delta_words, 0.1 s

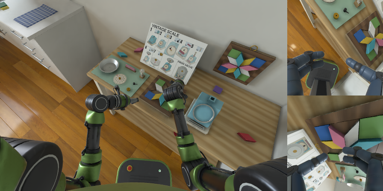R 181 730 480, -4 90 42, -68 29 -68, 33, tips 0 -26 130, 12 25 131, -12 25 131. L -93 679 350, 13 92 36, 96 -20 18, 48, tips 0 33 130, 12 -32 131, -12 -32 131. Base. Camera 1621, 0 86 51, 100 0 0

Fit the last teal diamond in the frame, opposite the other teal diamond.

R right 1 open 1t500500500i500500500m500500500 L right 0 open 1t500500500i500500500m500500500 B500501499
